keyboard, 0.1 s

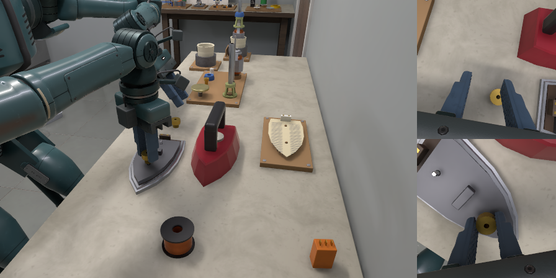R -122 350 531, 0 100 1, 73 1 -69, 24. L -72 330 755, 55 83 -10, -19 0 -98, 38. Base. Camera 401, 0 51 86, 100 0 0

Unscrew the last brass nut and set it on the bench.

R> r1 x23
